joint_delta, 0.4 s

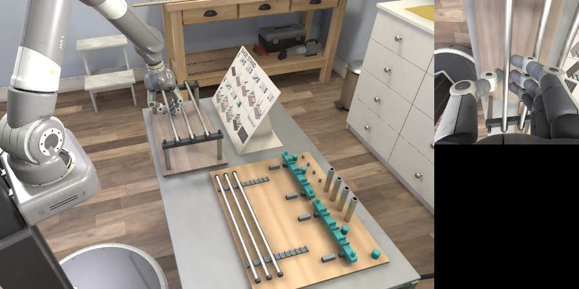R joints -29 28 -3 112 -17 40 43, 540 213 158, 13 -4 -99, 92 -36 13, 9, tips 0 -17 175, 30 15 178, 0 15 178, -30 16 178. Torso joints 721. Base. Camera 49 -799 900, 45 62 -64, 81 -59 -1

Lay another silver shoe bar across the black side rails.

R500496500500499505498506t500497500i500503500m500503500r500503500 B500500500
